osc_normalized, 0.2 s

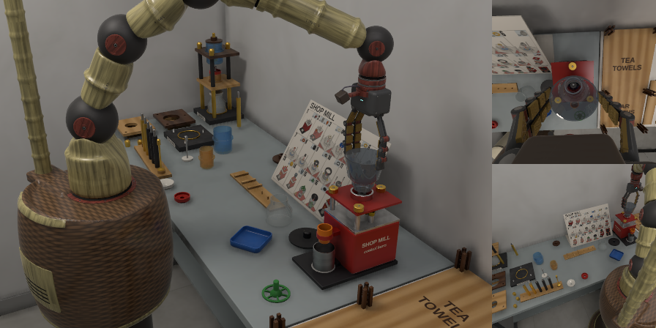R 453 -540 305, -1 0 -100, -34 -94 0, 98. Camera -686 -1222 907, 65 62 -43, 69 -73 -2

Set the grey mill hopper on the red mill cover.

[-0.001, 0.008, -0.002, 0.000, 0.000, 0.000, -0.34]
